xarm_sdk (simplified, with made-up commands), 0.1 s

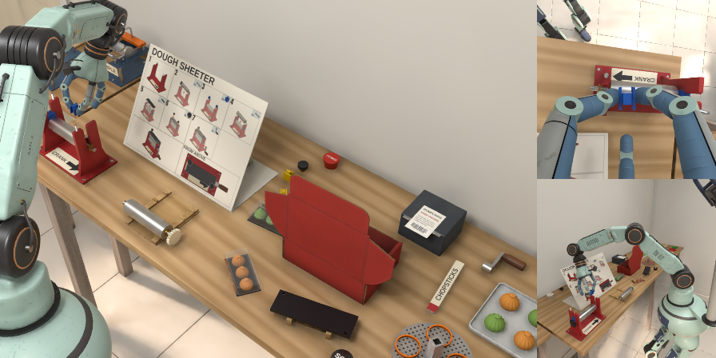R 508 -85 1048, -22 43 -87, 93 36 -6, 48, tips 0 -16 147, 15 8 147, -55 32 147. Base. Camera -907 -422 2076, 72 -8 -69, -11 -99 0
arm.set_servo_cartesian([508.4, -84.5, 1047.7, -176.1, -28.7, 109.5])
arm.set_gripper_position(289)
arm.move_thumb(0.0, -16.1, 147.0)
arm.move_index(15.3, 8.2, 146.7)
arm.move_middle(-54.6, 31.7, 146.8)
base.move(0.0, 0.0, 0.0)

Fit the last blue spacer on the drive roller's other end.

arm.set_servo_cartesian([500.4, -90.0, 1044.6, -172.4, -27.5, 105.7])
arm.set_gripper_position(203)
arm.move_thumb(0.0, -11.3, 145.8)
arm.move_index(8.8, 0.8, 143.0)
arm.move_middle(-55.3, 31.3, 146.3)
base.move(0.1, 0.0, 0.0)
